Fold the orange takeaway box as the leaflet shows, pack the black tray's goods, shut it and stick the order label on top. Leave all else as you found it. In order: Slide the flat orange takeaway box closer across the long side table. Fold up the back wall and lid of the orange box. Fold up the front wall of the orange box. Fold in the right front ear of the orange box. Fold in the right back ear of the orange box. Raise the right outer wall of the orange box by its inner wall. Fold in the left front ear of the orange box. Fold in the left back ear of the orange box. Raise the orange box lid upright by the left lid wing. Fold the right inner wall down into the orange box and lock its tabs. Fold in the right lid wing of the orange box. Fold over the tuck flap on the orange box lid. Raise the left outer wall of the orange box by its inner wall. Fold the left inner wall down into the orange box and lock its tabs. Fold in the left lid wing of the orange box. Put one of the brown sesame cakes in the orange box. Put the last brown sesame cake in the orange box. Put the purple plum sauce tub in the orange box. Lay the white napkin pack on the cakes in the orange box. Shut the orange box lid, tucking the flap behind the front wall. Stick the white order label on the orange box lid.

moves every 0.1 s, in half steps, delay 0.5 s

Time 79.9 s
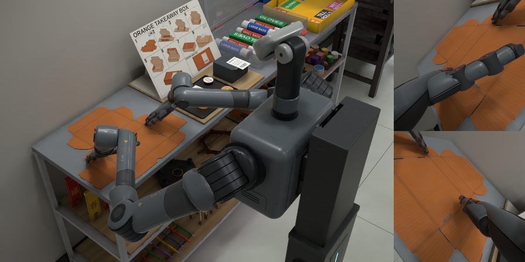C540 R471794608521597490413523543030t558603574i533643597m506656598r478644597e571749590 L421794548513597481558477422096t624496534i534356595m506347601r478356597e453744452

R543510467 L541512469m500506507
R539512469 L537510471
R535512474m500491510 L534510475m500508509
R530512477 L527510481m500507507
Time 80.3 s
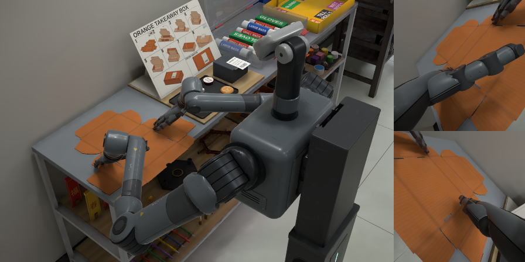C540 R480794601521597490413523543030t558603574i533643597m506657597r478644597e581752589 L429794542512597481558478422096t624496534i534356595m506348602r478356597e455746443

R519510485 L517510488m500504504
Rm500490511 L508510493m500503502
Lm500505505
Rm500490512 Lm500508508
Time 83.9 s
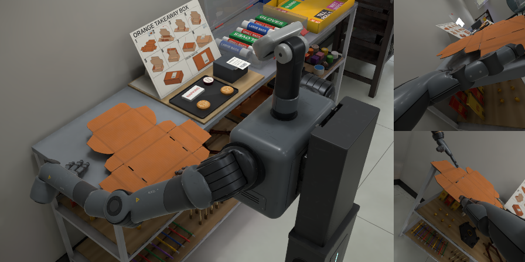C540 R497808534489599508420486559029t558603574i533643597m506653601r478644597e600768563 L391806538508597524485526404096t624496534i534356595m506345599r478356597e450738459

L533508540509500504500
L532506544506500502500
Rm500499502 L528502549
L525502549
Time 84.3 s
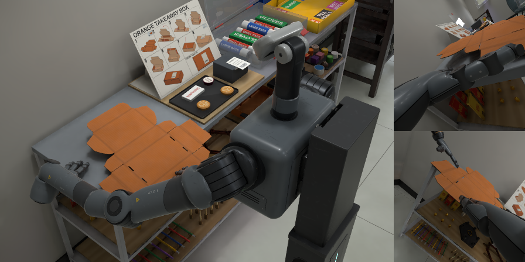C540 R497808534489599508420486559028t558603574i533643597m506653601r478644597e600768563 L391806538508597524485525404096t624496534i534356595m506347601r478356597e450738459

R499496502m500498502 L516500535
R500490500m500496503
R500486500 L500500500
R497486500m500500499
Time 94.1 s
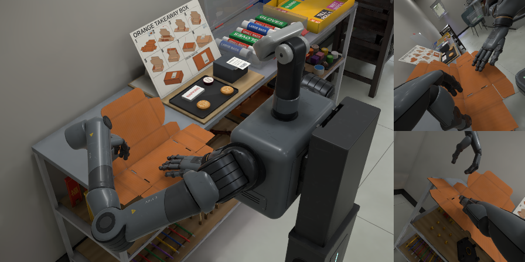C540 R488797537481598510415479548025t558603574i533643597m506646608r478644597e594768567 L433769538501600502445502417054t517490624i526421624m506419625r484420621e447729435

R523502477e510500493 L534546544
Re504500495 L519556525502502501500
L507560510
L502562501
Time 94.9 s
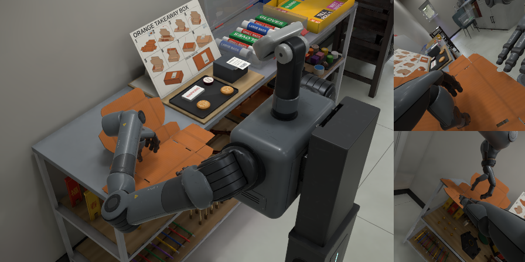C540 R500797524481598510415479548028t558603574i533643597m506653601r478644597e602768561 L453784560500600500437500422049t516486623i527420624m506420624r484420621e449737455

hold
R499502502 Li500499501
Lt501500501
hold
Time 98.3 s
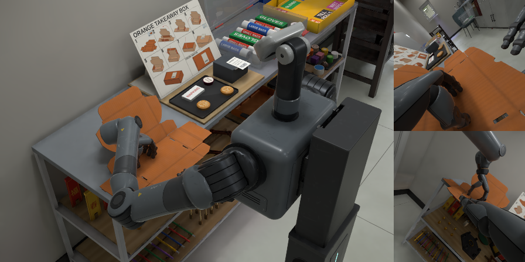C540 R502800524479597511415476547028t558603574i533643597m506653601r478644597e604768562 L449793564500600501437501422051t516486624i527419625m506420624r484420621e452740461

R461508515496516495500 Lt499500500
R462490514496514495500 Lt500499500
R470478513498510496500
R482466511500506497500 Lt501500500
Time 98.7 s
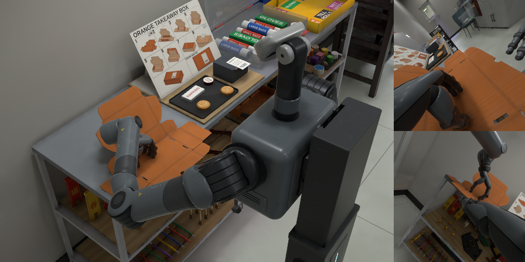C540 R504810524474596514416471545028t558603574i533643597m506653601r478644597e607766563 L449793564500600501437501422051t514487624i527419625m506420624r484420621e452740461

R487458510 Lt501500500
R483454512m500502498 Li500502500
R477456517m500504495e481500508
R471462525m500506493e478500513 Lt501499500
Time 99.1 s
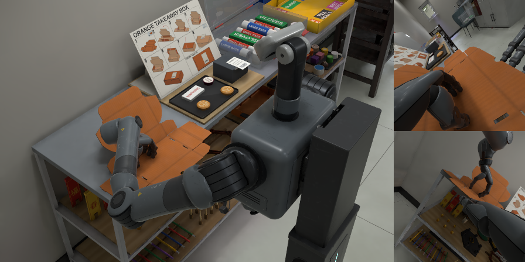C540 R498811527478597514420474554028t558603574i533643597m506653601r478644597e602769560 L449793564500600501437500422051t515487624i527419625m506420624r484420621e452740461

R465468529m500507492r500502498e476500512 Lt502499500
R462480534502500501500m500508490e474500511
R458492536m500509489r500501499e474500511
R459502537m500507491e476498512 Lt503499501i500502501
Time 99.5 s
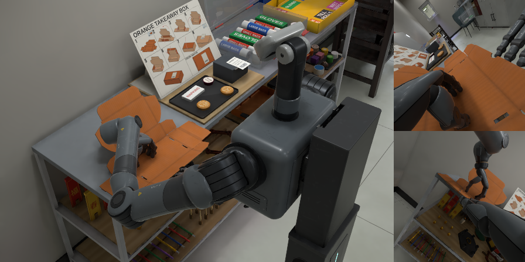C540 R495802528480597514421476556026t558603574i533643597m506648607r478643599e599770558 L449793564499600501437501422051t515487623i527419625m506420624r484420621e452740461

R462510534r500499500e478498513
R467516530 Lt504498501
R473518525m500505495 Li500502500
R482512517m500505495
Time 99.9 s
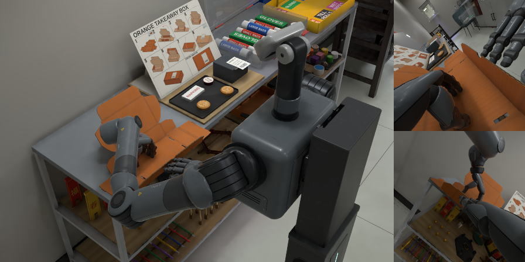C540 R489797534479597515421474556026t558603574i533643596m506649605r478645596e595770560 L449793564499600502437501422051t515487623i527419625m506420624r484420621e452740461

R491500508
R501480498m500503496 Lt505498500i500503500
R508462496
R516454502498498499500m500501499
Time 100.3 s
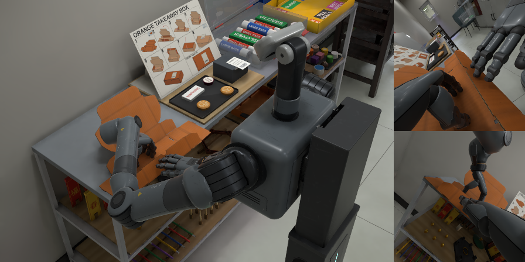C540 R482799540479597515421474555028t558603574i533643597m506652601r478644597e590770562 L449793564499600502437501422051t515487624i527420625m506420624r484420621e452740461

R523456515497494498500m500499502
R533462543497488498500m500496505e542474544
R540468566497484498500m500496505e564454564 Li500503499
R545472580494480498500m500497503
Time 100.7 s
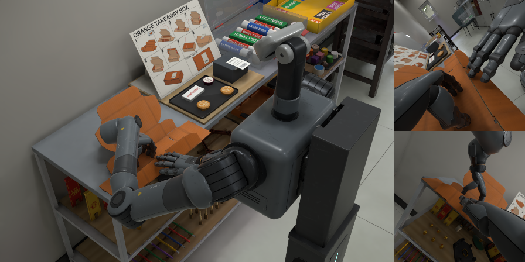C540 R481796540478596515421474555030t558603574i533643597m506656597r478644597e590770563 L449793564499600501437501422051t516487624i527420625m506420624r484420621e452740461

R544472581494480498500m500499501 Li500504499
R540476583496478499500 Lt502499500i500503500
R532482587497476500500
R524488591496476502500e566388552
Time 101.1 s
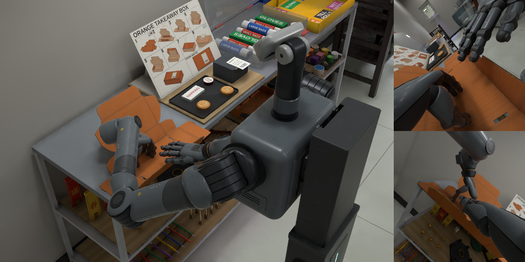C540 R488787546478597512417475550029t558603574i533643597m506655599r478644597e595767567 L449793564499600501437501422050t517486624i527419625m506420624r484420621e452740461

R519494595495474504500e552380547
R517496596496474505500e537376541
R515496589496476505500
R509496557496486505500 Li500502501
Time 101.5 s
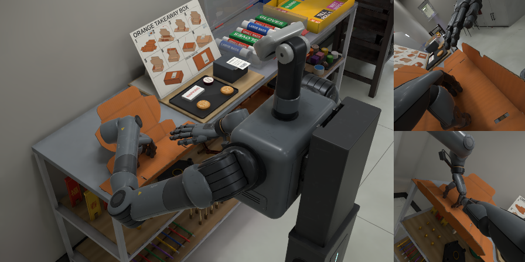C540 R497781564478597505410477537028t558603574i533643597m506653601r478644597e613751581 L449793564499600501437500422050t518487623i527420624m506420624r484420621e452740462

R501498521 Lt501498501
hold
R497502500
Lt501499500
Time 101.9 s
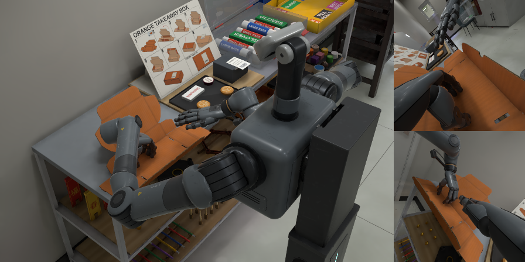C540 R502779583475597498405475519028t558603574i533643597m506653601r478644596e624726592 L449793564499600501437500422050t518487623i527421624m506420624r484420621e452740461

Rt510493505i499496505m500498503r500500501
Rt522468520i498486514m500488511r501495506
Rt514438538i497476520m500471519r502485514
Rt481414545i496469521m500464519r502479517 Lt500499500i500501500
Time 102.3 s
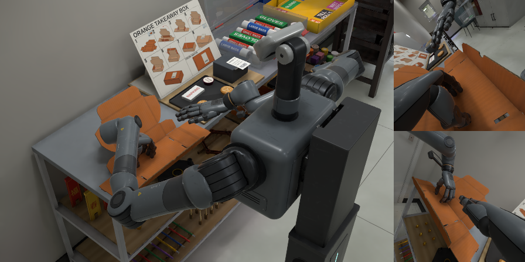C540 R503778588473596495405474516028t558603574i533643597m506653601r478644597e625716594 L449793564499600501437500422050t517486624i527421625m506420624r484420621e452740461

Rt441413531m500467512r503475516
Rt444441513i498486507
Rt464468499r502484507
Rt487488497
hold
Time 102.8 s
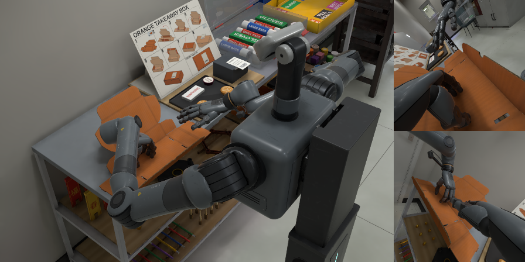C540 R503779588473596496405474516042t578576592i532630610m506640613r479639603e625717594 L449793564499600501437501422050t517486624i526421625m506420624r484420621e452740461

hold
R487526490t499501501i500498501m500497500r500497500
R475548481t499507502i499493502m500492500r501492500 Lt500499500
R467550485t499512502i499489501m500488500r501488500
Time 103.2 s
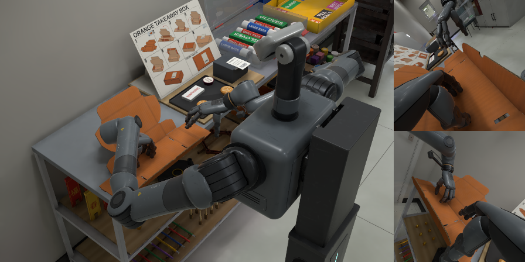C540 R503779588473596496405474516096t522492624i529607623m506608625r481613619e625717594 L449793564499600501437501422050t517486624i527421625m506420624r484420621e452740461

R465542496500504500500t500513501i499488500m500488500r501489500 Li500500499
R467530507498506499500t500510500i499490500m500488500r501489500
R466516515498508499500t500509499i499490500m500488500r501489500 Lt499499500
R466496522500512500500t500510500i499488500m500488500r501489500 Li500501500
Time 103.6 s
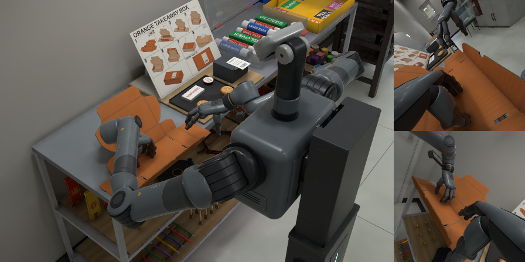C540 R502781587473596496405474516096t517487622i529606624m506607625r482607621e625720593 L449793564499600501437501422050t517486624i527421625m506420624r484420621e452740461

R463484522497514500500t500504500i500498500m500499500r500494500
R459480517497514500500t501518499i500493499m500497499r500496500 Li500501501
R456480509497514500500t502532495i499486499m500494499 Lm500500501
R455484496497516500500t503542489i498478497m500489498
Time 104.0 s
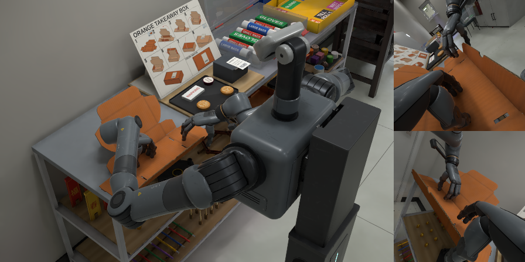C540 R495789586473596496405474518074t517502624i528592625m506592625r483593621e619733592 L449793564499600501437500422050t517486623i527420624m506420624r484420621e452740461

R457488484499516502500t500493500i500502500m500498500r500498500
R462494474498516503500t499476503m500502501 Lt499500500
R470500467496516502500t499466504
R480508460497518500500t500477501
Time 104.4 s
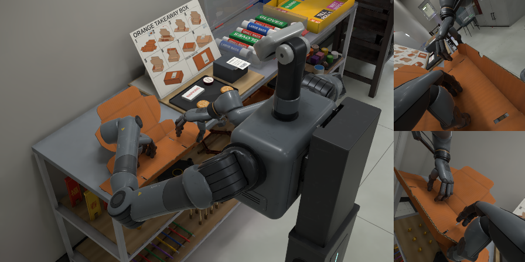C540 R488787590473596497407475527058t517510624i527584625m506585625r484583621e613738592 L449793564499600501437500422050t517486623i527420624m506420624r484420621e452740461

R490510457497516500500t500486500e481538468 Li500500501
R499512462497514500500e493528472
R504510475499510502500t501498500 Lm500500499
R502506504500498500500t501501500 Li500499500
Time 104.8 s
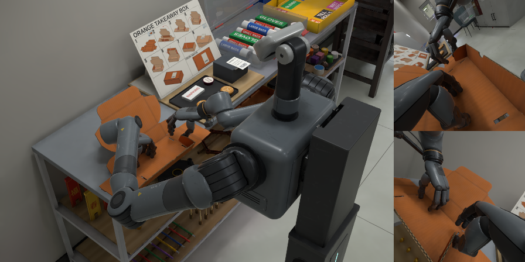C540 R479784587471596498411474539037t517524622i526576624m506579624r484581621e604747590 L449793564499600501437501422050t517486623i527421625m506420625r484420621e452740461

R500500533501488498500t502503500
R506496555501486498500t501504500
R518498562501486498500t501505500 Lm500500501
R534504564501488496500t500506500 Lt500500501
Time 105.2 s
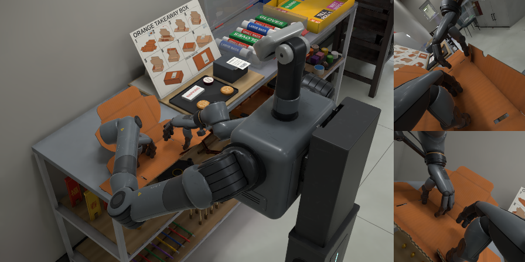C540 R477785578470595500417474549060t516503623i527580624m506580625r484580621e600755583 L449793564500600502437501422050t517486623i526421625m506420625r484420621e452740461

R545510567499490492500t500506500
R543514576493488482500 Li500499500
R534516584489484474500 Lt500501500
R523516588487482470500
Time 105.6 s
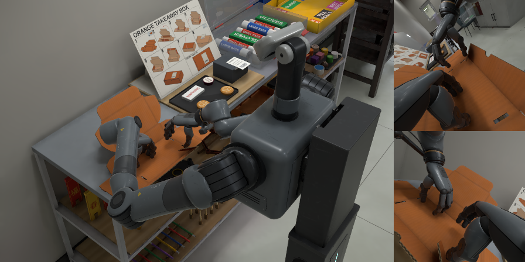C540 R478785583471596499414474545057t517506623i527580624m506580625r484580621e602751586 L449793564500600501437501422050t517486623i527420625m506420624r484420621e452740461

R510514586487484470500
R484510571489486474500
R459508554490488480500
R445508539491488483500
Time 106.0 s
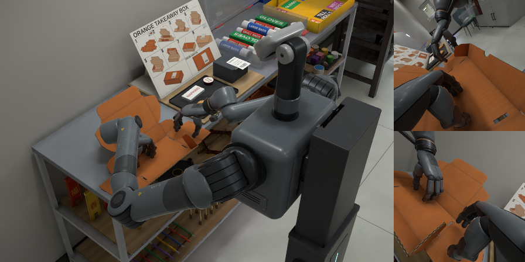C540 R487787597478597495409481537051t517512623i527580624m506580625r484580621e610737594 L449793564499600501437500422049t517486624i527420625m506420625r484420621e452740461

R445508526492490487500
R453508499496494492500
R464508475e467506500 Lt499501500m500499499
R485506463
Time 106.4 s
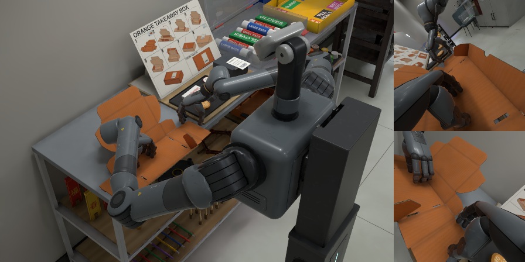C540 R490789615499599485403503526050t517513623i527580624m506580625r484580621e601723604 L449793564499600501437500422050t517486624i527420624m506420625r484420621e452740461

R505500464 Li500498501m500499500
R518492463 Lm500500501
R520484460503500500500
R514478458507500498500 Lm500501500
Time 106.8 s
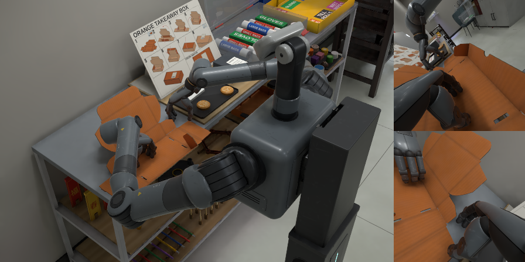C540 R480791619510597480403514518050t517513623i527580624m506580625r484580621e585725605 L449793564499600501437500422050t517486624i527420624m506420625r484420621e452740461

R502476454512500497500
R491480453516502495500
R482486451519506495500
R470492454522508494500i500500501 Li500497500
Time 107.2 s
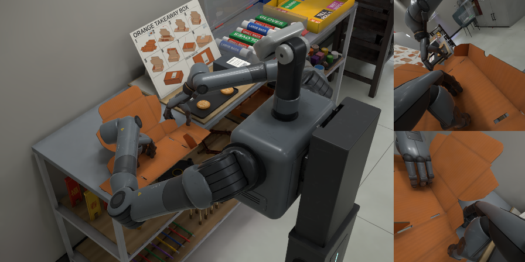C540 R480790611510598481403514519051t517513623i527580624m506580625r484580621e586725606 L449793564499600501437501422050t517486623i527421625m506419624r484420621e452740461

R462498461522508494500
R454506468520508493500
R453512476520508493500
R455516486518508493500 Lt499502501
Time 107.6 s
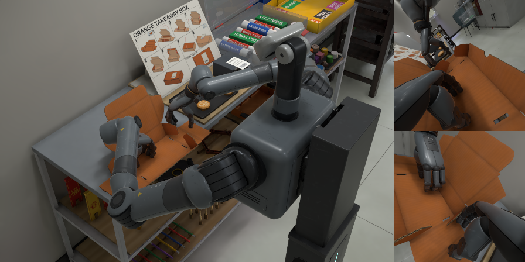C540 R482785602512599489403514521050t517513623i527580624m506580625r484580621e589724606 L449793564500600501437501422050t517486623i526421625m506420625r484420621e452740461

R466514495514506495500i500500499
R495506504503500500500
R522496514490494503500
R546490525478490506500e571472519
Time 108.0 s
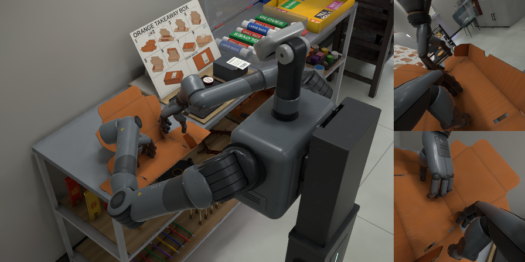C540 R475784593516599504406514530050t517513623i527580625m506580625r484580621e579729604 L449793564499600501437501422050t517486623i527420625m506420624r484420621e452740461

R561488532474490508500i500501500
R565490537475490506500 Lt499503500
R564494541478490506500 Lt499503500
R561494542483484509500
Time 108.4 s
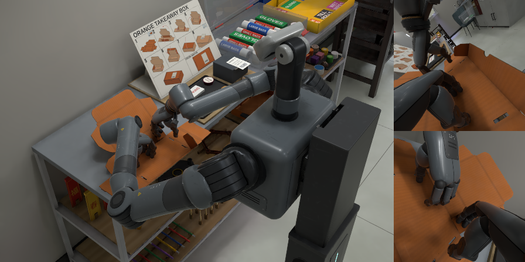C540 R469786592519597513407514535050t517513623i526579625m506580625r484580621e570731602 L448793564499600501437500422049t517485624i527420625m506420624r484420621e452740461

R558494536488476516500
R554490528493468522500 Lt499503500
R550488520497462528500
R548488516499460532500 Lt500503499
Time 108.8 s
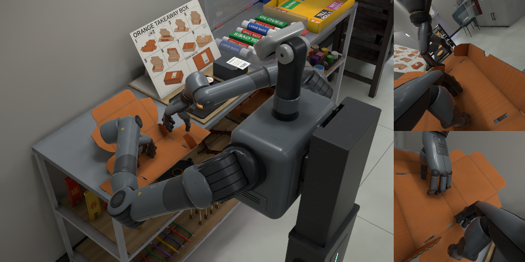C540 R481783597514599497404514525050t517513623i527580624m506580625r484580621e587725606 L449793564499600501437500422049t517486624i527420625m506420624r484420621e452740461

R543490516500462530500
R526494512500476520500 Li500497500
R505500506500490507500
hold
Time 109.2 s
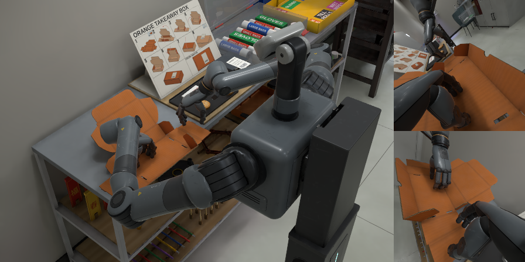C540 R494781604503599490400504507050t517513623i527580624m506580625r484580621e604714605 L449793564499600501437500422050t517486624i527420625m506420624r484420621e452740461

R497502500 Lt500503501
R500502500498498499500t499498500i500502500m500502500r500502500
R506510502496486512500t499492500i501508500m500508500r499508500 Li500497501
R510520503492470527500t500488500i501512500m500512500r499512500 Li500497501
